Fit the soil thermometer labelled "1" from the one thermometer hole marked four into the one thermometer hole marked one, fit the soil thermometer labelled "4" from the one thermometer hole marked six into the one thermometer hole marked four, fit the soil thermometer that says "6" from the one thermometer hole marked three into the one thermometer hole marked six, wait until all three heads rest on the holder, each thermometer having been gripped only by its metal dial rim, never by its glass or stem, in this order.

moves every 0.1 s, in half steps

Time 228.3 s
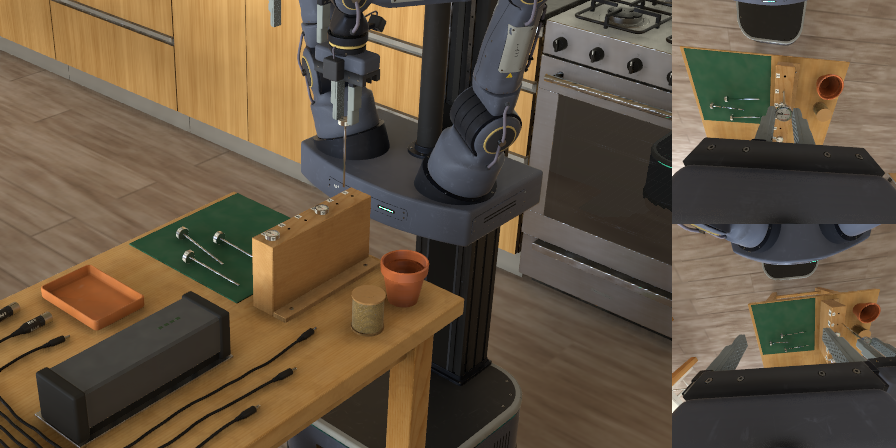C530 R484681746500600500574500433110e482640822 L508704700500600500575500434024e583642719

L531524534
L515530516
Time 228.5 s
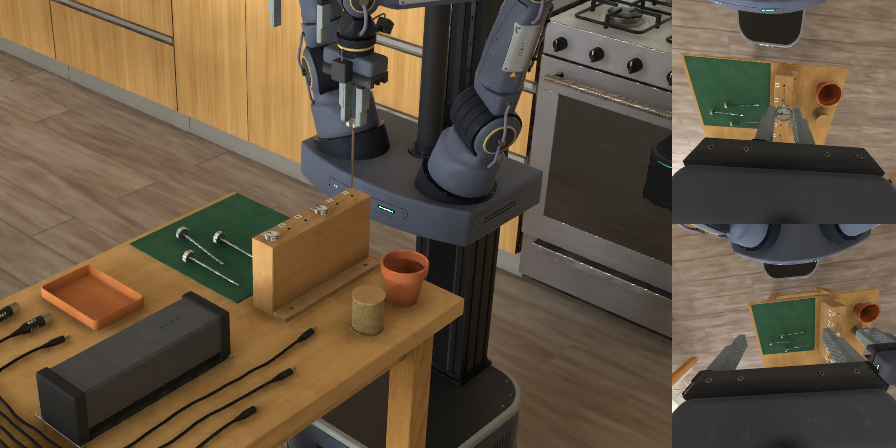C530 R484681746500600500574500433110e482640822 L511707703500600500575500434024e587642721

L505522506
hold
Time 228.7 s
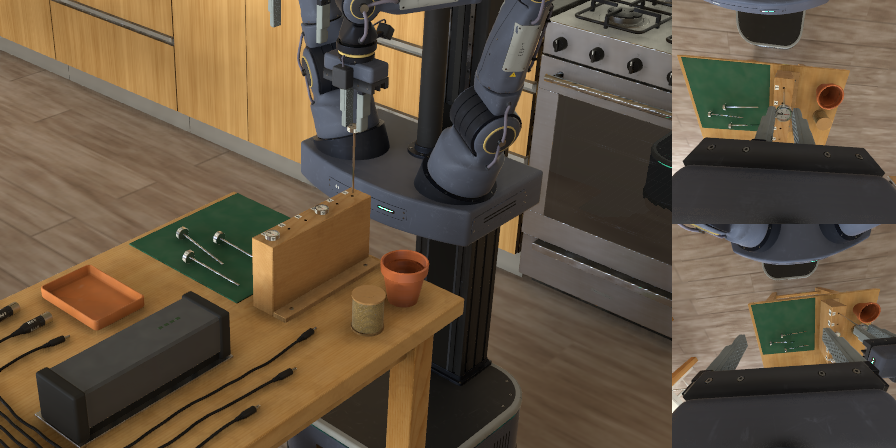C530 R484681746500600500574500433110e482640822 L511709703501600500575500434024e587642721

L501500501
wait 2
L500504503
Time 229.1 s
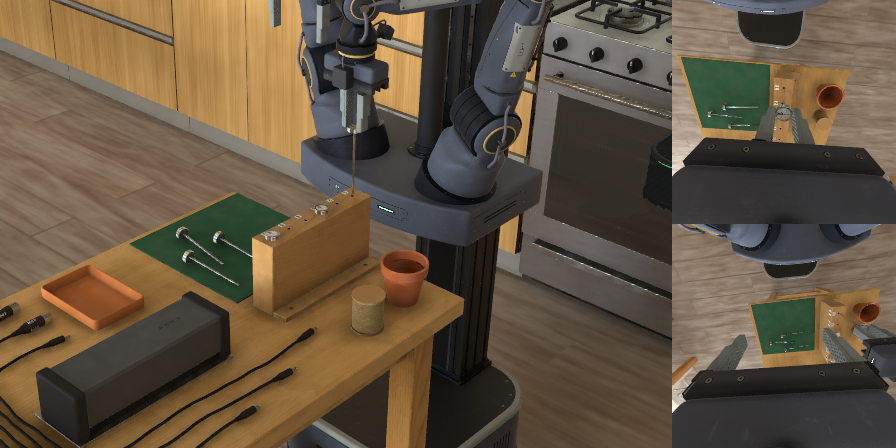C530 R484681746500600500574500433110e482640822 L511709703500600500575500434024e587642721

L499510501
L500516500
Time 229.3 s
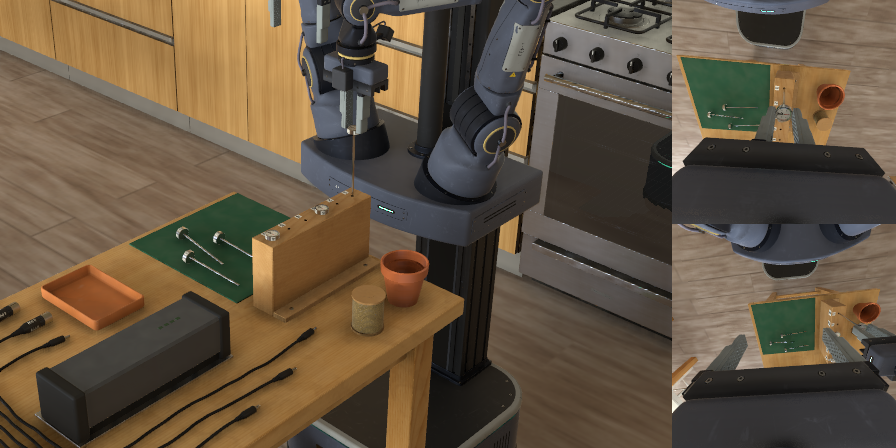C530 R484681746500600500574500433110e482640822 L511711703500600500575500434024e586642720

L501520501
L503534503
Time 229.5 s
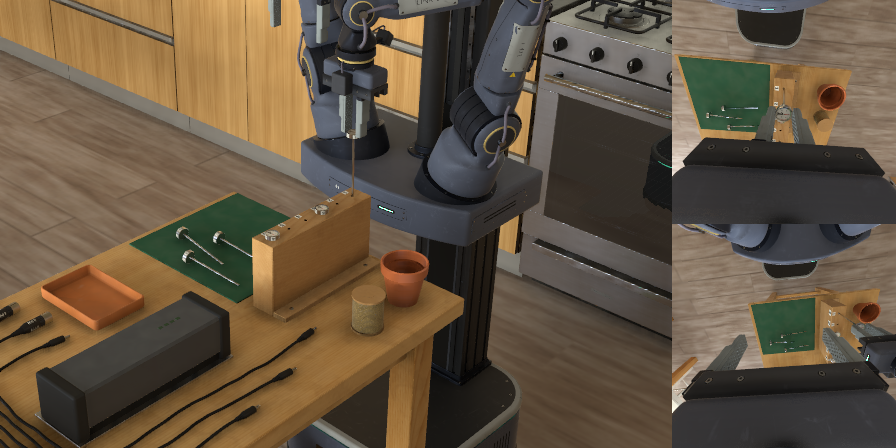C530 R484681746500600500574500433110e482640822 L511712703500600500575500434024e586642720

L501548501
L501564501
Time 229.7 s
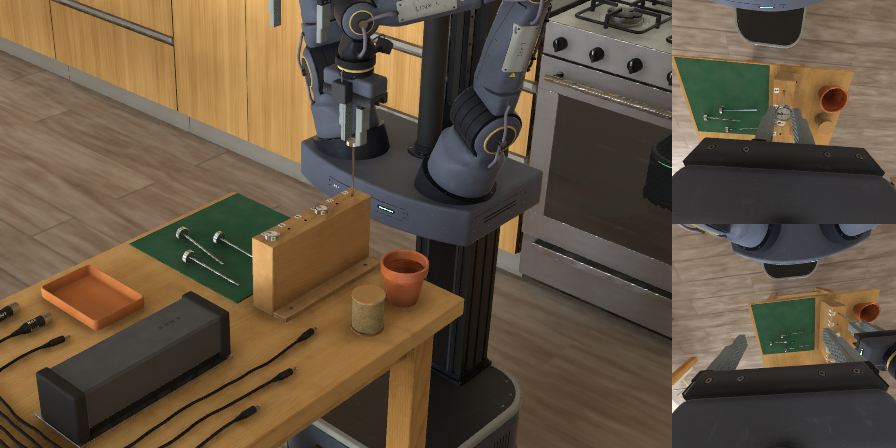C530 R484681746500600500574500433110e482640822 L511718703501600500575500434024e585642720

L501572501
L500576503
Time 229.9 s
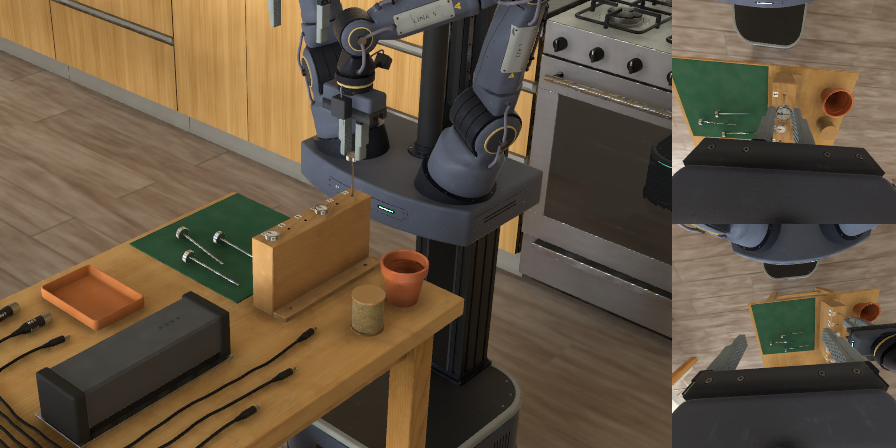C530 R484681746500600500574500433110e482640822 L511725703501600500575500434024e583642719

L501574504
L501566504500500503500
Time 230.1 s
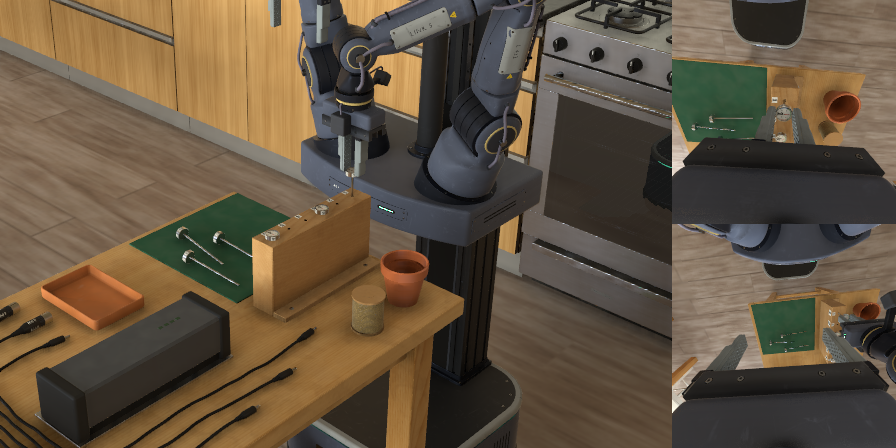C530 R484681746500600500574500433110e482640822 L511733703501600500575499434024e581643717

L500554503
L500538503
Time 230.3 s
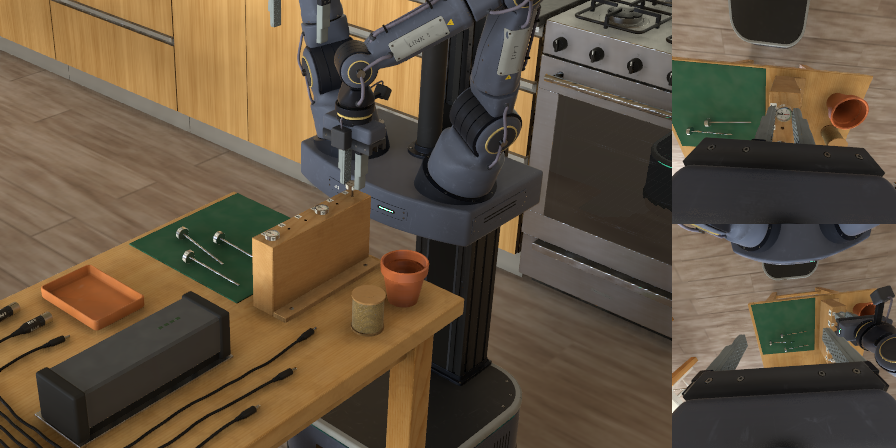C530 R484681746500600500574500433110e482640822 L511739703500600500575500434024e579643716

L500522503
L500510503
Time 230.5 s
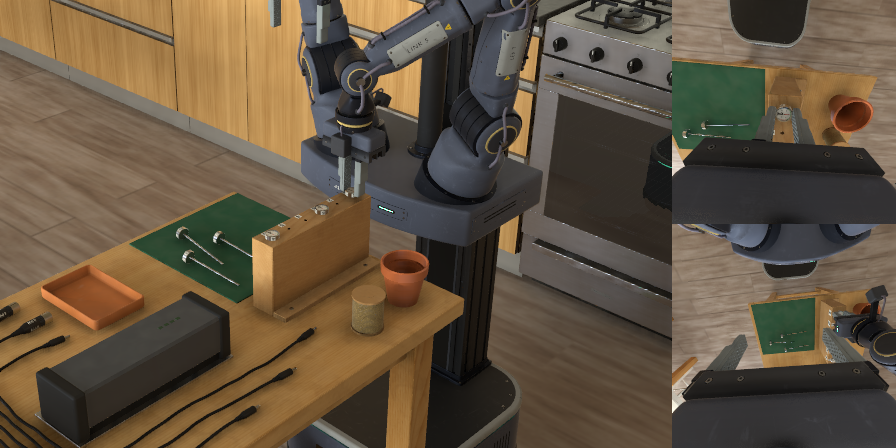C530 R484681746500600500574500433110e482640822 L511742703500600500575500434024e577643715

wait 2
L500500503500500500514
hold
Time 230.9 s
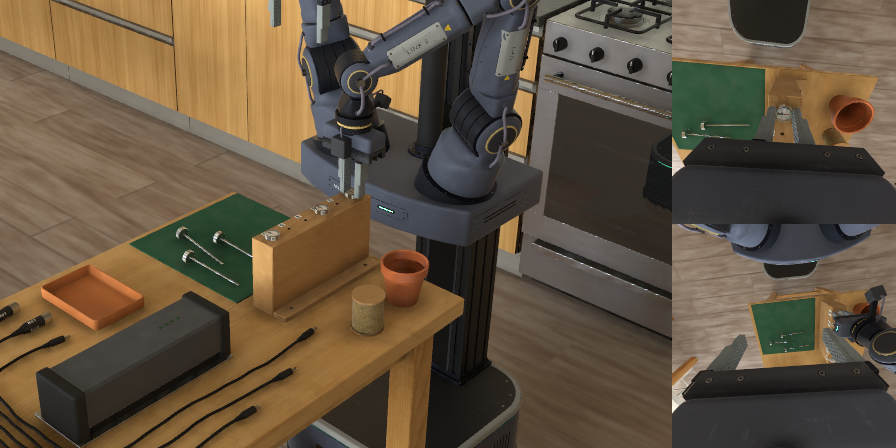C530 R484681746500600500574500433110e482640822 L511742703500600500575500434024e577643715

hold
hold
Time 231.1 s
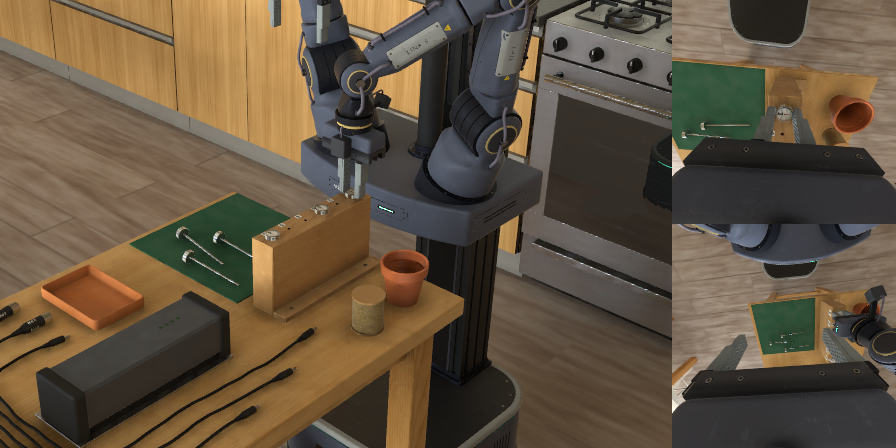C530 R484681746500600500574500433110e482640822 L511742703500600500575500434033e577643715

hold
hold
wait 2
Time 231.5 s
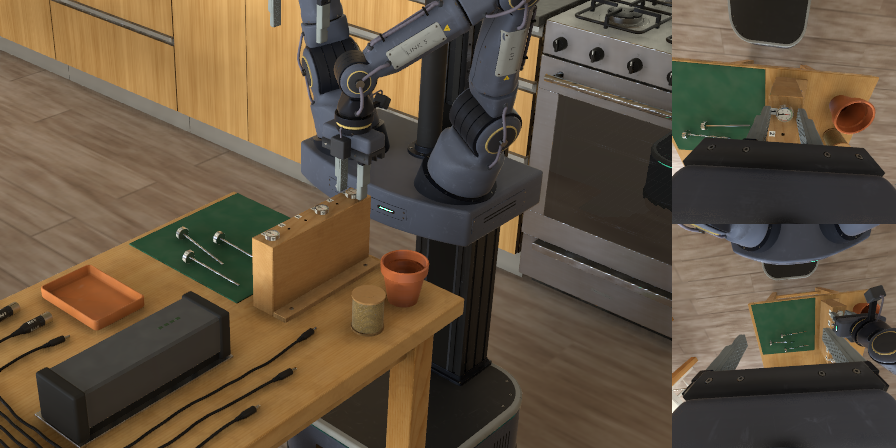C530 R484681746500600500574500433110e482640822 L511743704500600500575500434038e577643715

L501476501
L499456499
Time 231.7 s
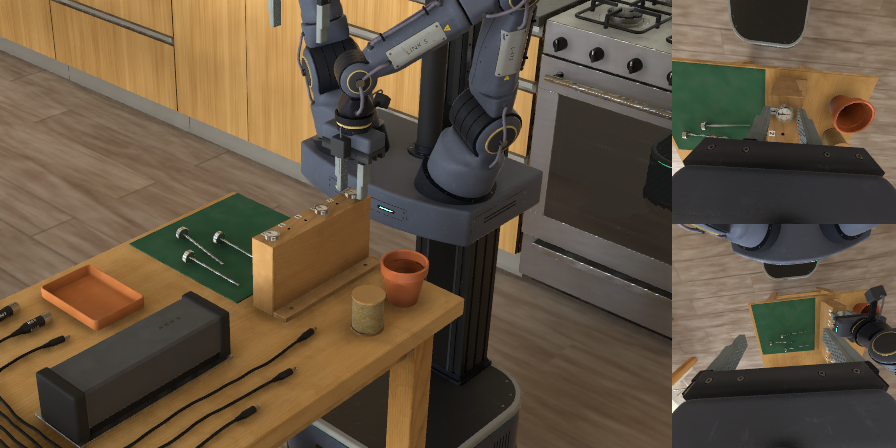C530 R484681746500600500574500433110e482640822 L511741703500600500575500434038e578643715

L484454482
L467468463
